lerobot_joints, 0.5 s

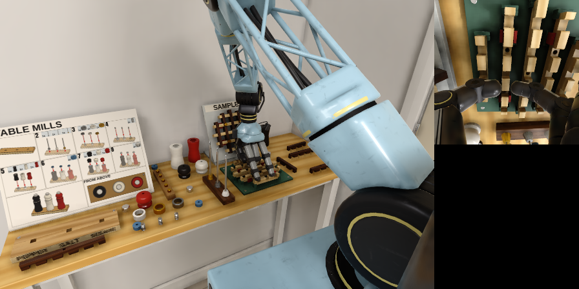R joints -17 47 -38 106 39 45 134, 681 -117 36, -6 2 -100, -100 -7 6, 13, tips 0 -20 157, 30 117 164, 0 17 161, -30 116 165. Torso joints 524. Base. Camera -74 313 547, 83 -34 -44, -38 -93 -1
{"j1.pos": -17.2, "j2.pos": 46.7, "j3.pos": -37.7, "j4.pos": 105.8, "j5.pos": 39.3, "j6.pos": 45.2, "j7.pos": 133.9, "grip.pos": 9, "thumb_x.pos": 0.0, "thumb_y.pos": -20.1, "thumb_z.pos": 156.9, "index_x.pos": 30.3, "index_y.pos": 116.9, "index_z.pos": 163.5, "middle_x.pos": 0.0, "middle_y.pos": 16.5, "middle_z.pos": 160.5, "ring_x.pos": -30.3, "ring_y.pos": 115.7, "ring_z.pos": 164.7, "t1.pos": 524.2, "forward.pos": 0.0, "left.pos": 0.0, "turn_left.pos": 0.0}

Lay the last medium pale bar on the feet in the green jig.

{"j1.pos": -17.2, "j2.pos": 46.2, "j3.pos": -38.1, "j4.pos": 105.8, "j5.pos": 38.9, "j6.pos": 45.7, "j7.pos": 134.0, "grip.pos": 11, "thumb_x.pos": 0.0, "thumb_y.pos": -23.5, "thumb_z.pos": 159.9, "index_x.pos": 30.3, "index_y.pos": 118.7, "index_z.pos": 161.8, "middle_x.pos": 0.0, "middle_y.pos": 16.8, "middle_z.pos": 160.4, "ring_x.pos": -30.3, "ring_y.pos": 120.5, "ring_z.pos": 161.1, "t1.pos": 524.1, "forward.pos": 0.0, "left.pos": 0.0, "turn_left.pos": 0.0}
